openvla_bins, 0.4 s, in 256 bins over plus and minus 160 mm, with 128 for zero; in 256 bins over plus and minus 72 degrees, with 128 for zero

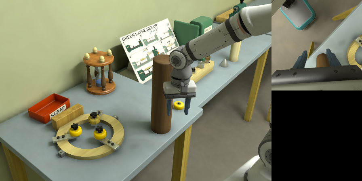R 158 79 1091, 0 85 52, -100 5 -8, 56. Base. Camera 837, 0 -85 -52

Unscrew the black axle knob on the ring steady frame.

108 133 124 128 137 133 98 128 128 128
